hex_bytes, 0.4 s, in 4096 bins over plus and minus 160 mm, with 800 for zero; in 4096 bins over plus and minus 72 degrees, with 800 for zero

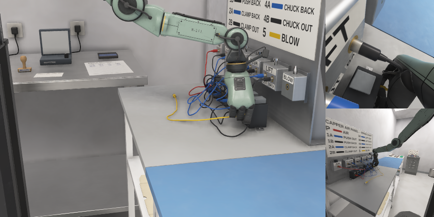R 259 444 1230, 6 87 48, 2 48 -88, 0, tips 17 44 128, 25 67 131, 8 55 75, -14 52 67. Base. Camera 477, 0 32 95, 100 1 0

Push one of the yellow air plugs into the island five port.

7928127F0800800800FFF7F37D281E7FA8278208007FA81D7FF7ED823800800800
